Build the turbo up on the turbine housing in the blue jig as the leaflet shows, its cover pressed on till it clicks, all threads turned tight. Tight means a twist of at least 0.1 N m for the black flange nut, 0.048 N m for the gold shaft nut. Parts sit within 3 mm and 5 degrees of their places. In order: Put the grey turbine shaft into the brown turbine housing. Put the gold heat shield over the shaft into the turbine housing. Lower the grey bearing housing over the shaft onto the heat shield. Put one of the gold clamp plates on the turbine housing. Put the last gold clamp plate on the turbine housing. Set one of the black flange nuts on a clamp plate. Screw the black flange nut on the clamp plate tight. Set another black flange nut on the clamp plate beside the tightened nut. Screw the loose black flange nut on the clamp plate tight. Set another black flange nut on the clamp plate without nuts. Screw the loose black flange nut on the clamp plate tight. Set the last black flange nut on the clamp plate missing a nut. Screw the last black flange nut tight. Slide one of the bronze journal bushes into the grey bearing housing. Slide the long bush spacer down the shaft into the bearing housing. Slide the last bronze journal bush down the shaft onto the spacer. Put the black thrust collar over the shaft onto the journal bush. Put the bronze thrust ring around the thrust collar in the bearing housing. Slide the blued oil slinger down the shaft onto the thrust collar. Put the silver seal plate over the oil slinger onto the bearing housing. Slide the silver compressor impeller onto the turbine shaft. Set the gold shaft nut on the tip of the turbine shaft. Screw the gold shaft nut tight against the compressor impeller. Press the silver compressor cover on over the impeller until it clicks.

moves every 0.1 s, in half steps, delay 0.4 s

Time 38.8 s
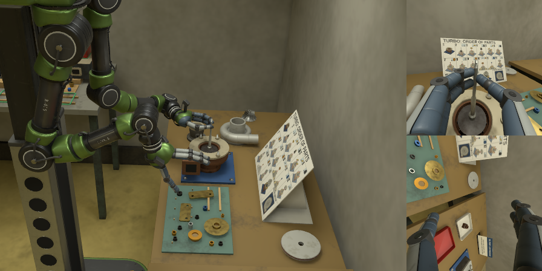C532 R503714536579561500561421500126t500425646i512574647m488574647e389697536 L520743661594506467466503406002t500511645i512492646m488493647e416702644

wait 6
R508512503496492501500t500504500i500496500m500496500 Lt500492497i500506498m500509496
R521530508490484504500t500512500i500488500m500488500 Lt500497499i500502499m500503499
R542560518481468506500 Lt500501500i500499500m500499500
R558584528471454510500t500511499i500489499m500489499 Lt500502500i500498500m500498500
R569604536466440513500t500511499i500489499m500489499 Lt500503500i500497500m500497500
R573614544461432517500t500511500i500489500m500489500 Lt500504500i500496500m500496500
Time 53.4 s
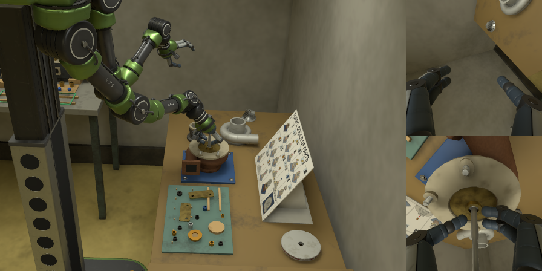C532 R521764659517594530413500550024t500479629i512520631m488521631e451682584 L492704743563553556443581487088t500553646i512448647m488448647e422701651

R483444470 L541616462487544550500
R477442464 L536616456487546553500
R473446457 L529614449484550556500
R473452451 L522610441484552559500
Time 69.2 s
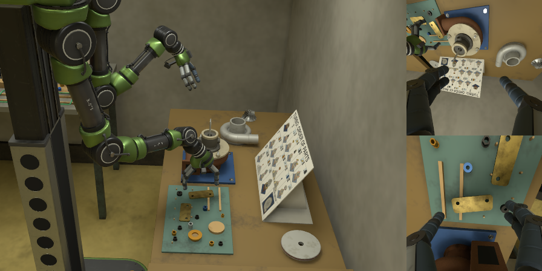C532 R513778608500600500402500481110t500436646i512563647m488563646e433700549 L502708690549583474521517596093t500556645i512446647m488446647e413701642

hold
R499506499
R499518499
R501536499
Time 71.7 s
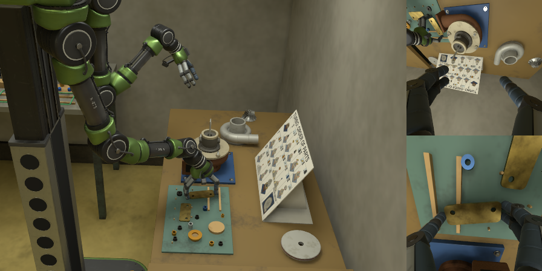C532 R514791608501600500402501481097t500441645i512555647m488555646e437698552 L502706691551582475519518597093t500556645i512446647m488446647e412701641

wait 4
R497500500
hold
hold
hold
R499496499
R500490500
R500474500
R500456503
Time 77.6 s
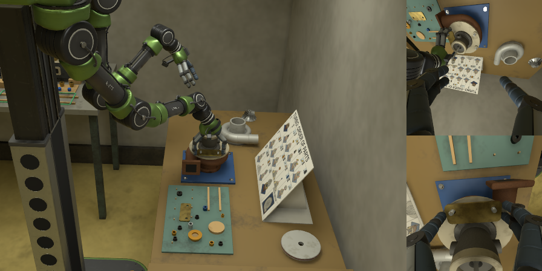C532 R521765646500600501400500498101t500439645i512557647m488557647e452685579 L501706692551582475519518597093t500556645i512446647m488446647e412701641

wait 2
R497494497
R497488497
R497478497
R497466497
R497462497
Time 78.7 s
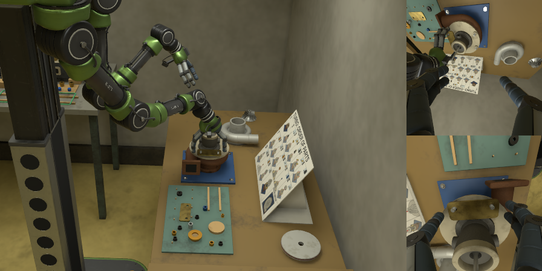C532 R521761645500600501400500498111t500435645i512563647m488563647e451685578 L501706692551582475519518597093t500556645i512446647m488446647e412701641

hold
hold
Rm500501500
Rt500497501i500503500m500504500
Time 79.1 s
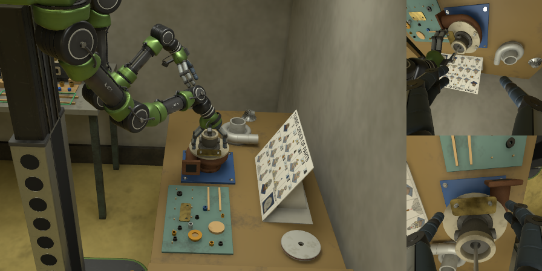C532 R521757645500600501400500498111t500435645i512563647m488563647e451686577 L501706691551582475519518597093t500556645i512446647m488446647e412701641

Rt500493501i500507500m500507500
Rt500491500i500510500m500509500
Rt500493500m500507500
Ri500504500
Rm500501500
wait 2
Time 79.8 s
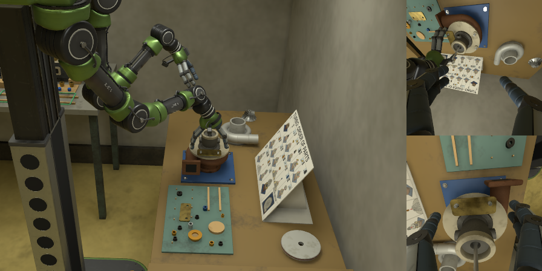C532 R521757645500600501400500498126t500427646i512572647m488572647e451686577 L501706692551582475519518597093t500556645i512446647m488446647e412701641

R492504483500500497500t500509500i500491500m500492500
R486510461500500494500t500512500i500488500m500488500
R473524427499502490500i500489499
R463532398499504484500t500510499i500490499m500490499
R455542375499504482500t500510499i500489499m500490499
R451546365498504480500t500511500i500488500m500489500
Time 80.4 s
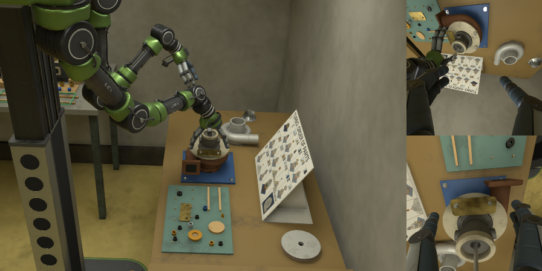C532 R521757645500600501400500498126t500427646i512572647m488572647e451686577 L501706692551582475519518597093t500556645i512446647m488446647e412701641

R450548361498504480500t500511500i500487500m500488500
R450548361498504480500t500512498i500487495m500488497
R453548361498502480500t500511494i500487491m500488493
R451548362498502480500t500512488i500486485m500487487
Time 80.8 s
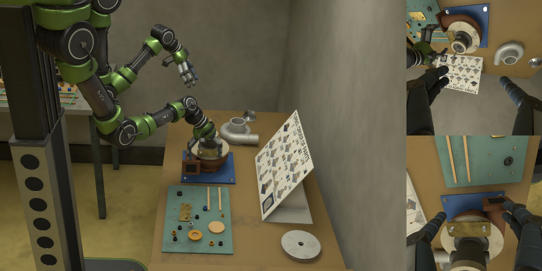C532 R516762630508600500400508499098t500441646i512557646m488557647e440695563 L501706692551582475519518597093t500556645i512446647m488446647e412701641

R452546367499502482500t500513486i500489489m500488487
R454544374499504482500t500511489i500497493m500491490
R463534398499502484500t500504494i500497497m500497495
R474524428500502489500t500503498i500498499m500498499
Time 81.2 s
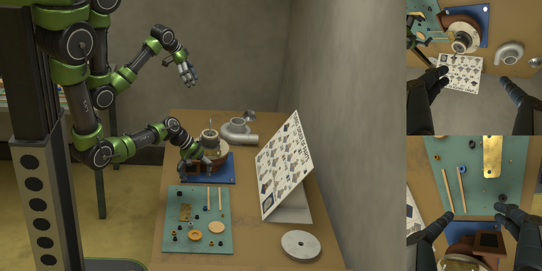C532 R507771606520598499402520501068t500456644i512540642m488542644e425701543 L501706691551582475519518597093t500556645i512446647m488446647e412701641

R484514463t500502499i500496500m500499500
R493506484t500501500i500500501m500500501
R497502497499500499500t500503499i500498499m500498499
Rt500501500i500501500m500499500
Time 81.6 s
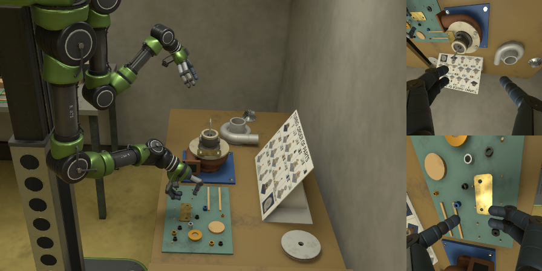C532 R500778585530595498405530503044t500469630i512531631m488529631e411701527 L501706691551582475519518597093t500556645i512446647m488446647e412701641

hold
R499500499i500501500
R500508500500500508500t500499500
R503518500501500521500
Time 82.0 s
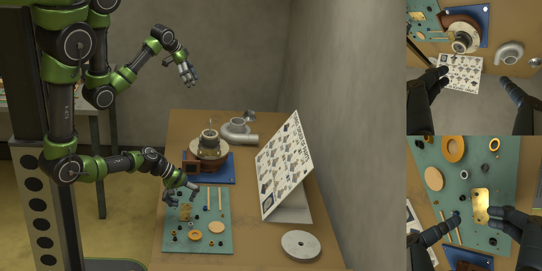C532 R498780580532595498405533503041t500470629i512528631m488529631e408700524 L501706691551582475519518597093t500556645i512446647m488446647e412701641

R504536502502500537500
R506550503503500547500
R504556504503500544500
R504550504503500533500
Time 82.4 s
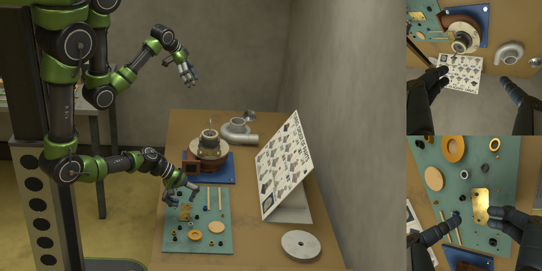C532 R498781580532595498405532503040t500471629i512529630m488528631e408700525 L501706691551582475519518597093t500556645i512446647m488446647e412701641

R501538501501500518500
R497524500
R496512498
hold
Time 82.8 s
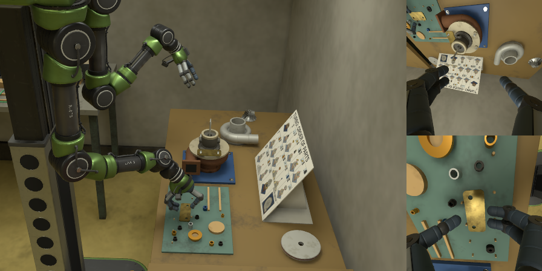C532 R499789580509600499400509503041t500470629i512529630m488528631e414701532 L501706691551582475519518597093t500556645i512446647m488446647e412701641

hold
hold
hold
Rt500505500i500495500m500495500
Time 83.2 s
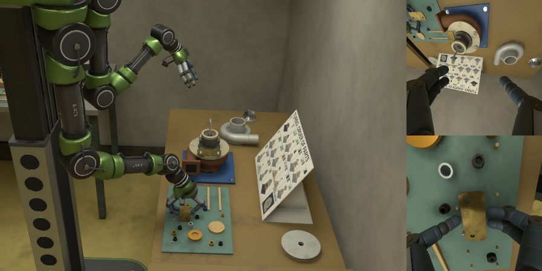C532 R499794581500600499400500503041t500470629i512529630m488528631e418702535 L501706691551582475519518597093t500556645i512446647m488446647e412701641

hold
Ri500495500m500495500
Rt500504500i500495500m500495500
Rt500504500i500495500m500499500
Rt500504500i500500501
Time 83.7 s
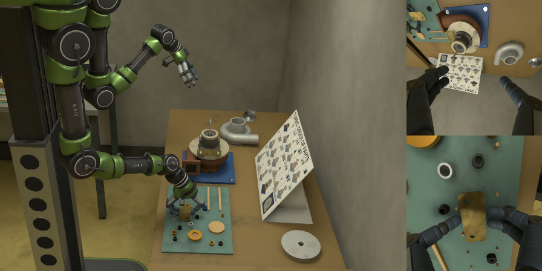C532 R499794581500600499400500503040t500471629i512528630m488527631e418702535 L501706691551582475519518597093t500556645i512446647m488446647e412701641

Rt500501500i500499500m500499500
R499502499t500503498i500497498m500496498
Rt500505497i500494497m500494497
Rt500507496m500493497
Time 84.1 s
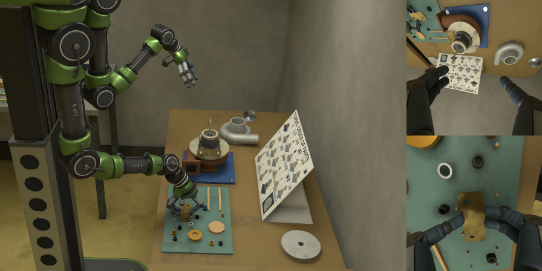C532 R499794581501600499400501503030t500476629i512523631m488523631e418702535 L501706691551582475519518597093t500556645i512446647m488446647e412701641

Rt500507497
Rm500494498
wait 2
R499496499
R499490499
R501476499500502500500
R503464497500508500500
R513458491500522500500
R523462484500540500500i500492497m500497499
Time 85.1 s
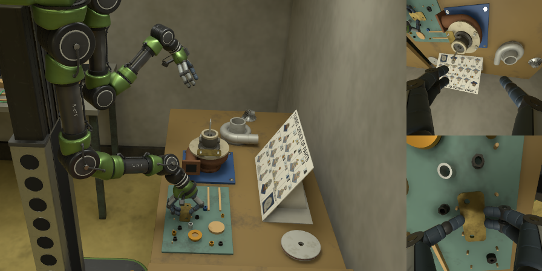C532 R499794581500600499400500503030t500476629i512523631m488523631e418702535 L501706691551582475519518597093t500556645i512446647m488446647e412701641

R538472476500560500500
R545484469500576500500t500504499i500495499m500497499
R551492466500582500500t500499503i500499502m500499502
R536496474499560499500t500501503i500498502m500497502
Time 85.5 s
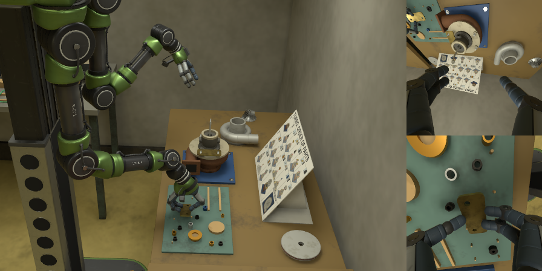C532 R500788580500600500401500511022t500480627i512521630m488518629e417702535 L501706691551582475519518597093t500556645i512446647m488446647e412701641

Rt500501503i500497502m500497502
Rt500503502i500496501m500496501
Rt500504500i500495500m500495500
R499498499500500500500t500505500i500495500m500495500
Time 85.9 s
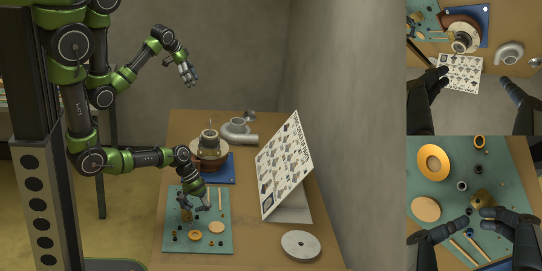C532 R508786575500600500414500552015t500483627i512516629m488516629e423702539 L501706691551582475519518597093t500556645i512446647m488446647e412701641

Rt500505500i500495500m500495500
R499500499t500505500i500495500m500495500
Rt500501500i500501500m500501500
R494498503500492497500t500489500i500512500m500512500
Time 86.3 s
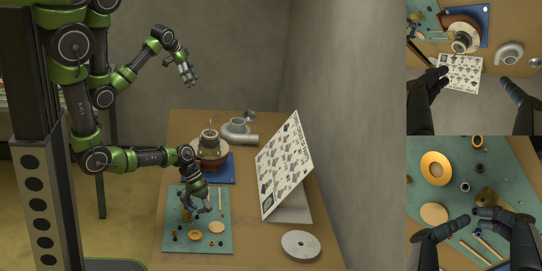C532 R509786574500600499419501558008t500486630i512512631m488511631e426701541 L501706691551582475519518597093t500556645i512446647m488446647e412701641

R487494507499478493500t500480500i500521500m500521500
R477490513498456489500t500482500
R467486520496432481500
R461482525495414477500
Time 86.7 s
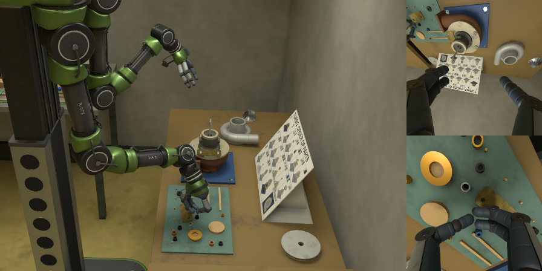C532 R509786574500600499419501558001t500491629i512508631m488508631e426701541 L502706691551582475519518597093t500556645i512446647m488446647e412701641

R457480527495408474500
R462482524497420479500
R471486516498440483500
R483492511500464489500
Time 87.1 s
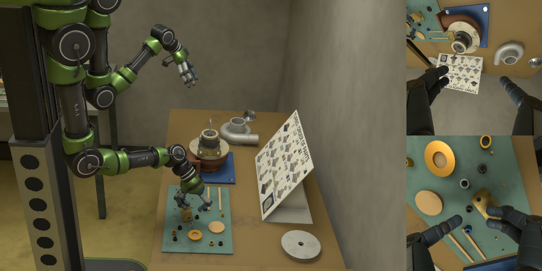C532 R506784577508600499406508533039t500471630i512527631m488527631e420702537 L501706691551582475519518597093t500556645i512446647m488446647e412701641

R491496505500482494500
hold
hold
R499500499
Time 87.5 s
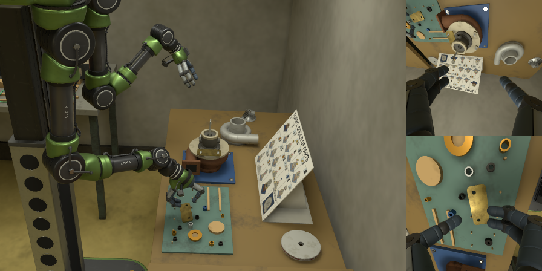C532 R500781581520598502403520488040t500471630i512528631m488528631e409701528 L501706691551582475519518597093t500556645i512446647m488446647e412701641

hold
R499506499
R497516500500500503500
R499532501
R499544501500502506500
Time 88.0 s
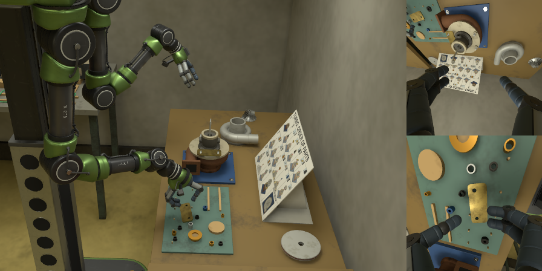C532 R500781581521598503404522484040t500471630i512528631m488528631e407700527 L501706691551582475519518597093t500556645i512446647m488446647e412701641

R499550501
R499546501498500504500
R497536500
R499524499
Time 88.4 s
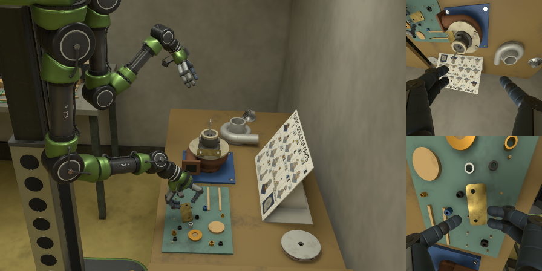C532 R500785581520598503403520484040t500471630i512528631m488528631e408701528 L501706691551582475519518597093t500556645i512446647m488446647e412701641

R499514499
hold
hold
hold
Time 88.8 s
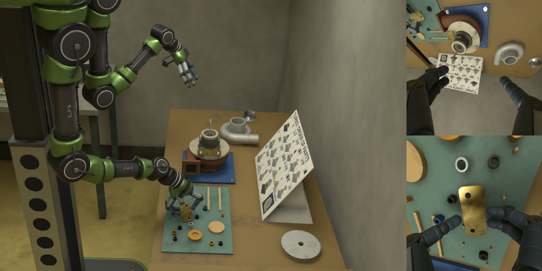C532 R500792581518598502403518484040t500471630i512528631m488528631e411701530 L501706691551582475519518597093t500556645i512446647m488446647e412701641

Rt500505500i500495500m500495500
hold
Rt500505500i500495500m500495500
Rt500501500i500499500m500499500
Rt500503499i500498499m500498499
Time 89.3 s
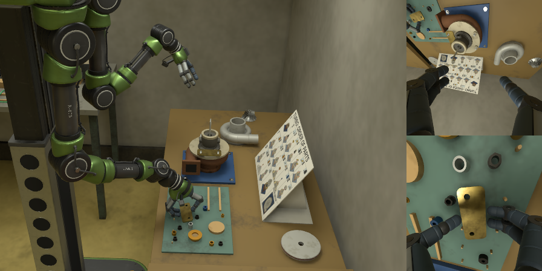C532 R500794581518598502403518484040t500471630i512528631m488528631e412701531 L501706691551582475519518597093t500556645i512446647m488446647e412701641

Rt500503498i500498499m500497499
R500502500t500504498i500497499
Rm500497499
hold
hold
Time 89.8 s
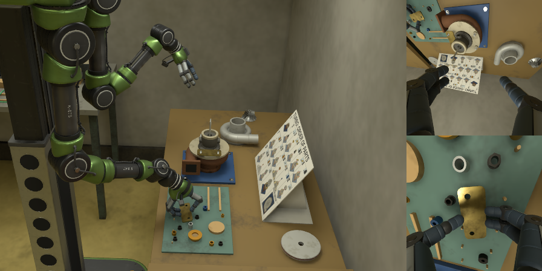C532 R500793581518598502403518484032t500475630i512524631m488524631e412701531 L501706691551582475519518597093t500556645i512446647m488446647e412701641

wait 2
R500498500
R500496500
R500492500
R499488499t500504499i500497499m500496499
R499482499i500496499
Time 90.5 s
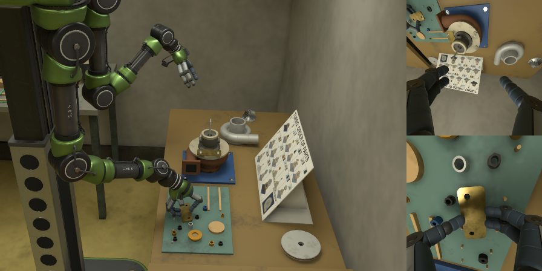C532 R500793581518598502403518484030t500477628i512524630m488524631e412701531 L501706691551582475519518597093t500556645i512446647m488446647e412701641

R497480500t500505498
R499478501t500506497i500495498m500495498
R497478500t500507497
R499482499m500494498
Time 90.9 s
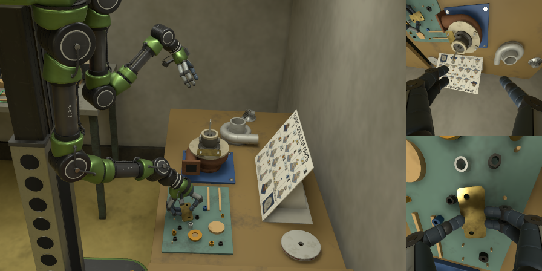C532 R500792581518598502403518484030t500477629i512524630m488523631e412701531 L501706691551582475519518597093t500556645i512446647m488446647e412701641

R499486499
R499492499
hold
hold
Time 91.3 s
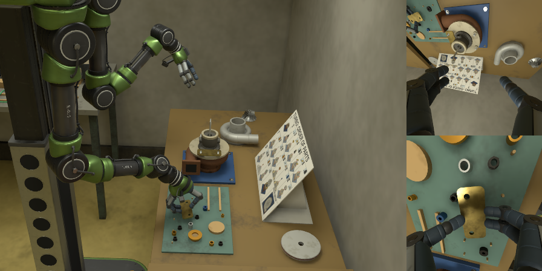C532 R500789581518598502403518484030t500477629i512524631m488523631e411701530 L501706691551582475519518597093t500556645i512446647m488446647e412701641

hold
R501496499500506500500
R506496495503514500500
R513494491503526500500
R519492485503538503500
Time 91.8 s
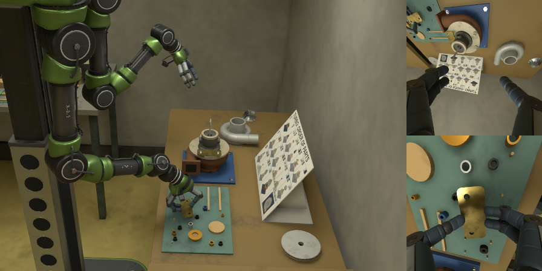C532 R500788581518598502403518484030t500477629i512523631m488523631e410701529 L501706691551582475519518597093t500556645i512446647m488446647e412701641

R528490483504550504500
R533488480504560504500
R538490476504566504500
R539490475504570504500
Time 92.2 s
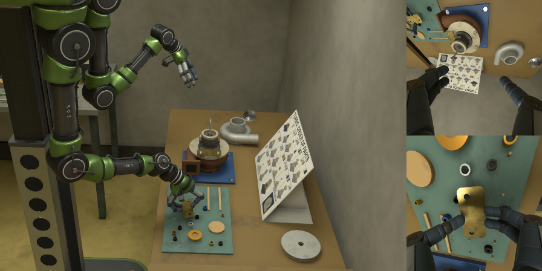C532 R501787580517598502402518493030t500477629i512523631m488523631e411701530 L501706691551582475519518597093t500556645i512446647m488446647e412701641

R539494475505570506500
R538496473505570506500
R538498473505570506500
R538498473504570504500
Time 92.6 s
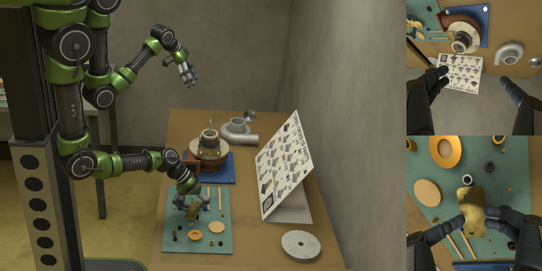C532 R507786577515599499405514529030t500477629i512523631m488523631e416702534 L501706691551582475519518597093t500556645i512446647m488446647e412701641

R539500475504570504500
R541500473504570504500
R541500473505570506500
R539500472505568506500
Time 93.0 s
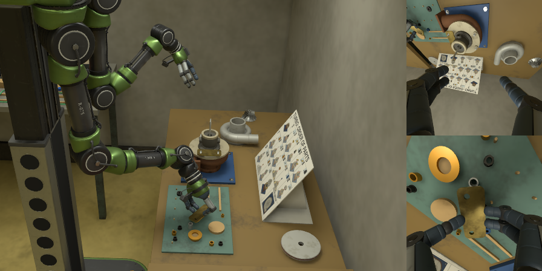C532 R514786572510599498425509566030t500477629i512523631m488523631e426701540 L501706691551582475519518597093t500556645i512446647m488446647e412701641

R536502474505564506500
R532504476504560504500
R528508480504550504500
R520512484503538503500
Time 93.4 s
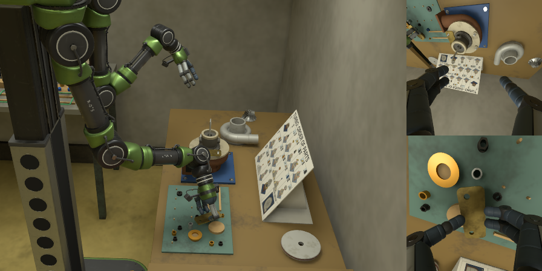C532 R521786568506600497459505591030t500477629i512523631m488523631e438699547 L501706691551582475519518597093t500556645i512446647m488446647e412701641

R512516489501524501500
R504518496
R500514497500504500500
R499510499
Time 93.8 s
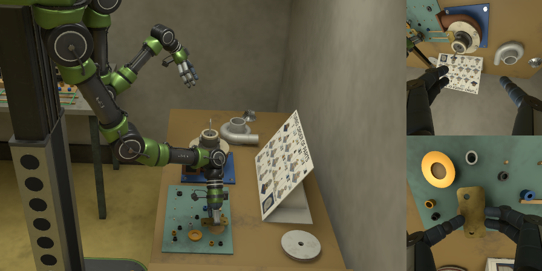C532 R527788564503600499492502600030t500477629i512523631m488523631e451695551 L501706691551582475519518597093t500556645i512446647m488446647e412701641

hold
hold
hold
hold
